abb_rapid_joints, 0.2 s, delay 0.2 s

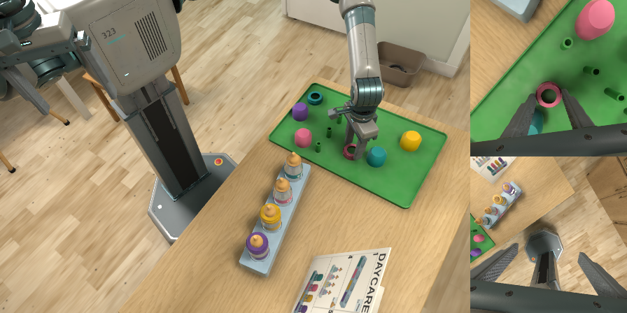R joints 135 49 -84 128 -42 101 -64, 339 -216 545, 0 0 -100, -50 -87 0, 128. L joints 77 53 -102 92 81 -68 -73, 601 379 34, 0 0 -100, -91 42 0, 55. Torso joints 855. Base. Camera 946 -227 998, -51 26 -82, 63 76 -14
T_ROB_R: MoveAbsJ [134.7,48.9,-84.2,128.0,-42.1,100.5,-64.4], vmax, fine, tool0;
T_ROB_R: g_MoveTo 128.0;
T_ROB_L: MoveAbsJ [76.9,52.6,-102.4,91.7,80.8,-67.6,-73.3], vmax, fine, tool0;
T_ROB_L: g_MoveTo 55.2;
Set_torso [854.9];
Set_base [0.0,0.0,0.0];

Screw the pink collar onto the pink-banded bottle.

T_ROB_L: MoveAbsJ [76.2,52.4,-102.5,91.3,80.2,-67.0,-73.2], vmax, fine, tool0;
T_ROB_L: g_MoveTo 15.2;
Set_base [0.1,-0.1,0.0];
